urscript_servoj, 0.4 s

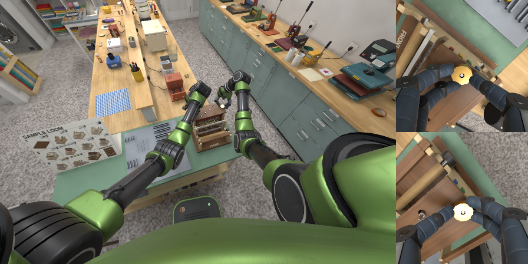R joints 12 36 73 38 -97 112, 689 -283 220, -1 -1 -100, -43 -90 2, 16, tips 0 -18 143, 12 14 145, -12 16 145. L joints -33 43 62 -37 -91 -111, 659 -75 221, -1 -1 -100, 75 66 -2, 14, tips 0 18 144, 12 -18 146, -12 -8 145. Torso joints 768. Base. Camera 106 -15 899, 51 -9 -85, -17 -99 0
servoj([0.2081, 0.6352, 1.2709, 0.6678, -1.6912, 1.9634]) # right
rq_move(223) # right
set_thumb([0.000, -0.018, 0.143]) # right
set_index([0.012, 0.014, 0.145]) # right
set_middle([-0.012, 0.016, 0.145]) # right
servoj([-0.5733, 0.7450, 1.0770, -0.6529, -1.5952, -1.9409]) # left
rq_move(228) # left
set_thumb([0.000, 0.018, 0.144]) # left
set_index([0.012, -0.018, 0.146]) # left
set_middle([-0.012, -0.008, 0.145]) # left
set_torso([0.768])
set_base([0.000, 0.000, 0.0000])

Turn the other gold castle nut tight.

servoj([0.1519, 0.5095, 1.4848, 0.2961, -1.3532, 2.7129]) # right
rq_move(249) # right
set_thumb([0.000, -0.016, 0.143]) # right
set_index([0.012, 0.013, 0.145]) # right
set_middle([-0.012, 0.015, 0.145]) # right
servoj([-0.5147, 0.6100, 1.3162, -0.2679, -1.2744, -2.7420]) # left
rq_move(253) # left
set_base([0.000, 0.000, 0.0003])
